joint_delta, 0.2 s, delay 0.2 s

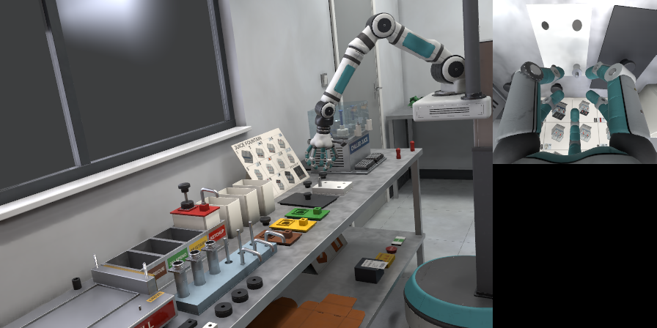R joints -38 46 99 -15 27 15, 543 336 128, 20 0 -98, 79 59 16, 66, tips 0 -41 147, 39 -12 147, 17 23 147, -31 43 147, -27 -9 147. Torso joints 762. Base. Camera -358 2139 616, 57 -79 -21, -82 -56 -14

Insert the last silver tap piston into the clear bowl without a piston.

R498513489499495502501t500500500i500500500m500500500r500500500l499500500 B500500500
